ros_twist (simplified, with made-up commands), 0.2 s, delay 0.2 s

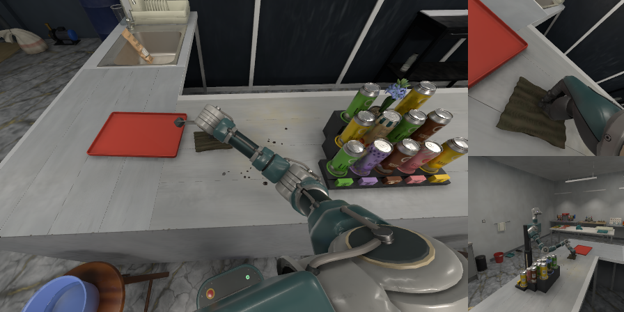R 634 -114 18, 1 0 -100, 95 -30 1, 0, tips 15 48 122, 24 46 124, 4 43 123, -10 43 56, -22 42 51. Base. Head -20 54. Camera 122 -27 591, 55 -20 -81, -34 -94 0

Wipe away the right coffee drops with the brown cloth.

twist: {linear: {x: -0.210, y: -0.046, z: 0.001}, angular: {x: 0.00, y: 0.00, z: 0.00}}
gripper: {position: 0.000}
thumb: {thumb_x: 0.000, thumb_y: 0.000, thumb_z: 0.000}
index: {index_x: 0.000, index_y: 0.000, index_z: 0.000}
middle: {middle_x: 0.000, middle_y: 0.000, middle_z: 0.000}
ring: {ring_x: 0.000, ring_y: 0.000, ring_z: 0.000}
little: {little_x: 0.000, little_y: 0.000, little_z: 0.000}
cmd_vel: {linear: {x: 0.000, y: 0.000}, angular: {z: 0.00}}
head: {pan: 0.00, tilt: 0.00}
